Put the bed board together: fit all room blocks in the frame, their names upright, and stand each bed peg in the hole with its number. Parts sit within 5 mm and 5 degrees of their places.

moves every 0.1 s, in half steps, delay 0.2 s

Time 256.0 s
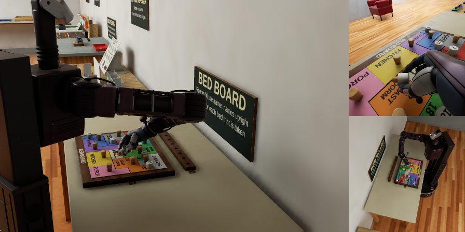C518 R456644580453576455437507577007t511530605i518562606m505536563r492534556l482533550e516584527

R502494498527494490500
R502496498527494490500
R502496498527494490500
R502496500527494490500
R502496500527494490500
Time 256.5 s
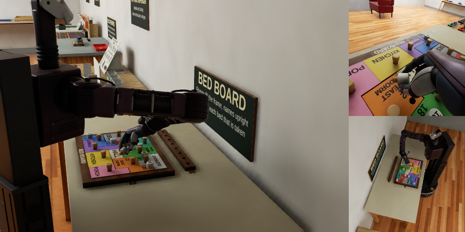C518 R458643580462588472433495574007t511530605i518562606m505536563r492534556l482533550e517582521

R502496498527494490500
R502496498527494490500
R502498498527494490500
R502498498527494490500
R502498498527492488500
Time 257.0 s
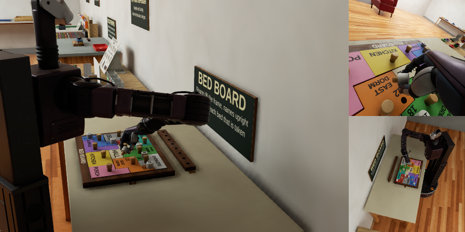C518 R459642581473596496428483567007t511530605i518562606m505536563r492534556l482533550e517582514

R502500498525492487500
R502500498525494489500e501498476
R502500498527494490500
R504500499527494490500
R502498498527494490500
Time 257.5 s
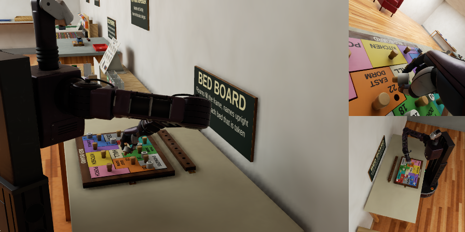C518 R461642581482597516422476558007t511530605i518562606m505536563r492534556l482533550e517583508

R502500498527494488500
R502502498525492487500
R504502499525494489500
R502502500527494490500
R502504498527494490500
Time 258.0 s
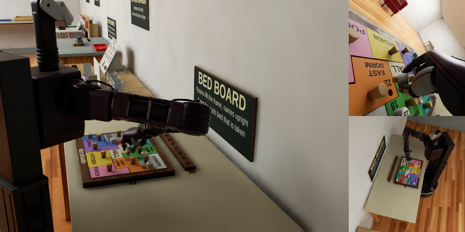C518 R463642581491591540416471546007t511530605i518562606m505536563r492534556l482533550e516585501

R502504498527494488500
R504504499525494487500
R504504501525494487500
R504504501525496487500
R502504500525496487500
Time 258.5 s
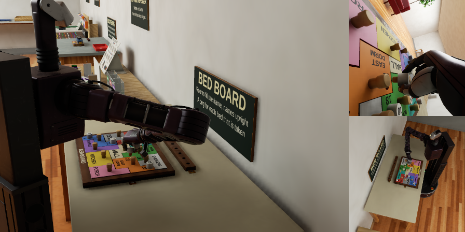C518 R464643582496581559411471534007t511530605i518562606m505536563r492534556l482533550e514589495

R500506498521496490500
R500508500514496493500
R500510502509498496500
R500512502507500497500
R498510500
